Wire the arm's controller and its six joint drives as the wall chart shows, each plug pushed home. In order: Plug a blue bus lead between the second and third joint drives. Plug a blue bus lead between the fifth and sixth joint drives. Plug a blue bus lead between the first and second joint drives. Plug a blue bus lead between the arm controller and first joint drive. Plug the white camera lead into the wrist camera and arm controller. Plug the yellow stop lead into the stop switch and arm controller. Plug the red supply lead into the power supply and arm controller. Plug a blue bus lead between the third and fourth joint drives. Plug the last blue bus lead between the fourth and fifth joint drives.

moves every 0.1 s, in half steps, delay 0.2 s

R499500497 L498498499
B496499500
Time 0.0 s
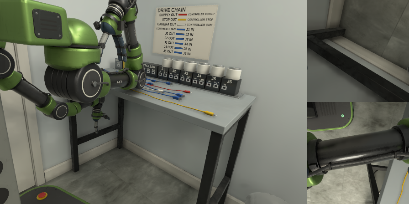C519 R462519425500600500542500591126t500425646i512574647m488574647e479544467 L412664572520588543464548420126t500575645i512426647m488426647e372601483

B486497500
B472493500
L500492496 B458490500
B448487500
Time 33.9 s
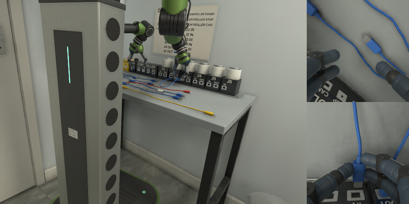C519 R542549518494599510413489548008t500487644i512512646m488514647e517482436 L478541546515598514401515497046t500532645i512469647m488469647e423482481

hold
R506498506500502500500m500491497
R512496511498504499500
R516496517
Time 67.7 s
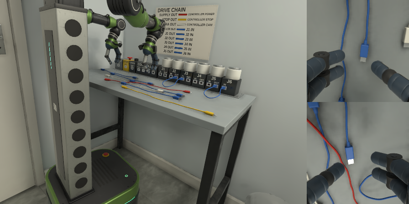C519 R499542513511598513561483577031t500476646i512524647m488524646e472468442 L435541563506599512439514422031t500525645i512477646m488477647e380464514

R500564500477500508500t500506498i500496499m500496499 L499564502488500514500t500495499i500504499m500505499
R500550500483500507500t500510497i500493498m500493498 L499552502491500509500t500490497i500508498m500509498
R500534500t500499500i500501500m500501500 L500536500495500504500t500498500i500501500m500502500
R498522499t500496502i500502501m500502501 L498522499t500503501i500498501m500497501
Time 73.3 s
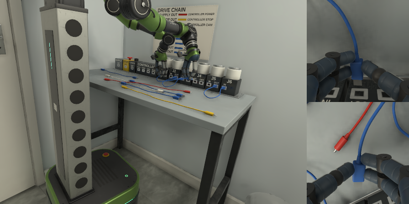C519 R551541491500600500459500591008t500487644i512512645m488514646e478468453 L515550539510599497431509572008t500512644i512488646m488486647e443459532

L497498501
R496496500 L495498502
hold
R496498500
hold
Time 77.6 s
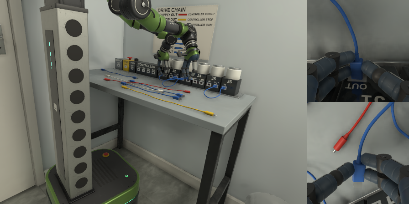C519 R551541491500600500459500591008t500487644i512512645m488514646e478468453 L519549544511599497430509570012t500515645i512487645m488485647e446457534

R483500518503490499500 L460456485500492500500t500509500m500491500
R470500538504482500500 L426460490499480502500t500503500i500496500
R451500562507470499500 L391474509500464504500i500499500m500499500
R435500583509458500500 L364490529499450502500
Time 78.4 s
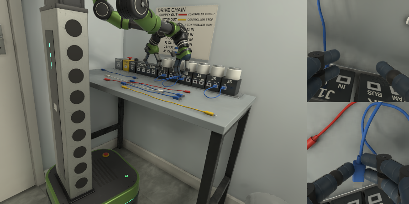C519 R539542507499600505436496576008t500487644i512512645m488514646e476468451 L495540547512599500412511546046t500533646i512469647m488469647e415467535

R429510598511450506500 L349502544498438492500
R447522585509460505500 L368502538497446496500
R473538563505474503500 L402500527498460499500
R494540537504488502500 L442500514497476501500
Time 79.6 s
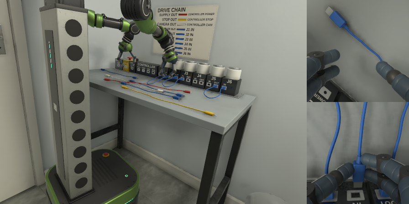C519 R525549531493599510413489547008t500487644i512512645m488514646e479468458 L459541558517598505402517497046t500533646i512469647m488469647e387467529

L501500498
hold
hold
hold
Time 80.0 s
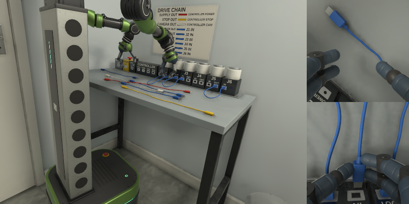C519 R525549531493599510413489547008t500487644i512512645m488514646e479468458 L459541558517598505401517497046t500533646i512469647m488469647e387467529

R504498505500502500500
R509498512
R514498517
R514498517500502500500
R511498513
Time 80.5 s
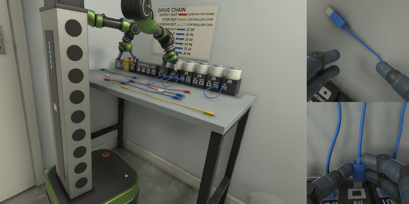C519 R526549533493599510413489548008t500487644i512512645m488514646e480468460 L459541558517598505402517497046t500533646i512469647m488469647e387467529

R509498512
R508498511
R507500508
hold
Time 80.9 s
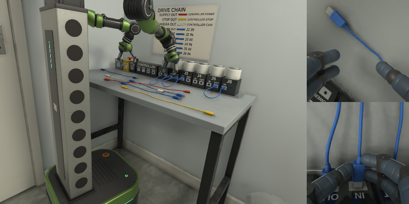C519 R528549535493599510413489549008t500488644i512512645m488514646e481467463 L460541558517598505402517497046t500533646i512469647m488469647e387467529

hold
R503498504
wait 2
R505496507
R508496511
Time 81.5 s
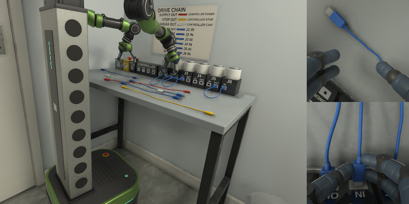C519 R528549535493599510413489548008t500488644i512513646m488514646e482467464 L459541558517598505402517497046t500533646i512469647m488469647e387467529

R510496515
R511498513
R512496516
R513496518
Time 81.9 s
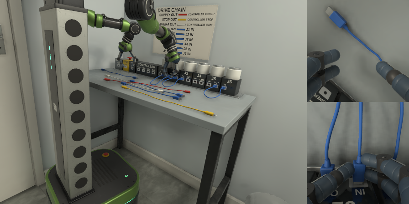C519 R529549536492599509413489548008t500488644i512513646m488514646e482467465 L459541557517598505402517497046t500533646i512469647m488469647e387467529

R515496519
R516496520
hold
hold
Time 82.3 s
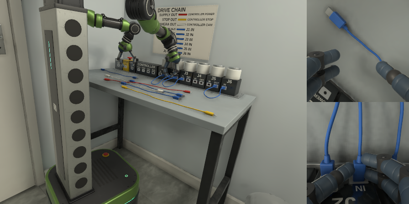C519 R530549537492599509413489548008t500488644i512513646m488514646e483467467 L459541557517598505402517497046t500533646i512469647m488469647e387467529

R508496511
R503496506
R499498502
R496498498
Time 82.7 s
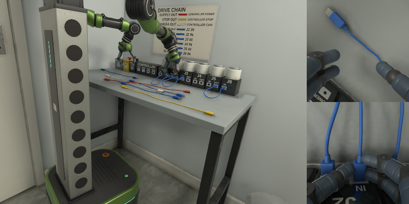C519 R530549537492599509413489548008t500488644i512513646m488514646e483467466 L459541557517598505402517497046t500533646i512469647m488469647e387467529

R497498496
hold
hold
Rt500510496i500492497m500489496
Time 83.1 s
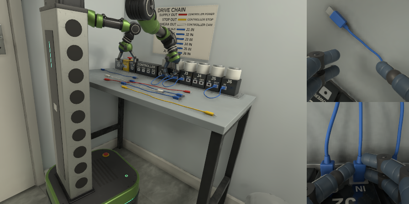C519 R530549537493599510413489548008t500488644i512513646m488514646e482467465 L460541558517598505401517497046t500533646i512469647m488469647e387467529

Rt500508497i500494498m500491497
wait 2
R496494500t500508497 L497498501500498500500
R496490500t500501499i500499499m500497498 L494498503
R493478501t500490501i500510501m500508500 L490498506502496501500
R490468497500502500500t500482501i500517501m500516500 L484500509502492501500
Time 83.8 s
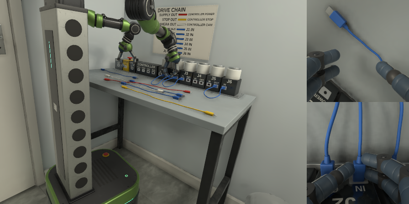C519 R530549537493599510413489549010t500487644i512513646m488514647e482467465 L459541558517598505402517496046t500533646i512469647m488469647e387467529

R486464488501512498500t500481501i500517501m500517500 L470500518502486501500
R480468478499524497500t500487501m500511500 L456500531501480503500
R467476478499540497500t500495500 L437500546501472503500
R451482485496552498500 L427500556501466503500
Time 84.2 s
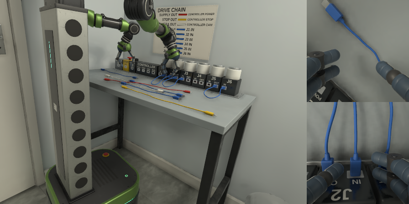C519 R528543535494599511416489553044t500469645i512529647m488530646e481467462 L455541561516599507402516489046t500533646i512469647m488469647e385466527

R436488500496560498500 L425500555501464503500
R427492513496564498500 L431500552502466505500
R421496521496564498500 L438500548502468505500
R420498523496564498500 L440500545502470505500
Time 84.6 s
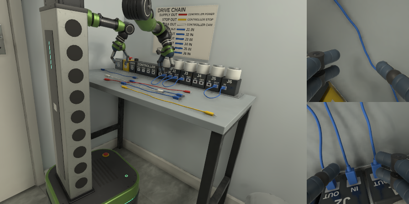C519 R518541534499599511438491578046t500468645i512531647m488531646e480467462 L443541570512599509406515470046t500533646i512469647m488469647e384466521

R420500523503564499500 L440498545501472503500
R421500521509564500500 L441498543501472503500
R422500519517562502500 L442498541503472504500
R423500517519562503500 L442498541502472505500
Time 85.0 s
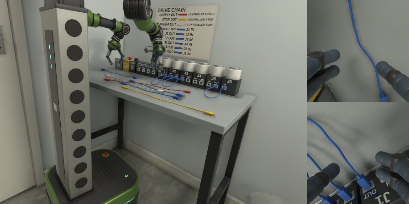C519 R505541539505599511471491595046t500468645i512531647m488531646e479467466 L433541578509599511412513455046t500533646i512469647m488469647e387465517

R423500520517562507500 L441498543502472505500
R422500522513562509500 L442498544501472503500
R421498524507562513500 L441500546503470504500
R421498524500562513500 L440500545503470504500
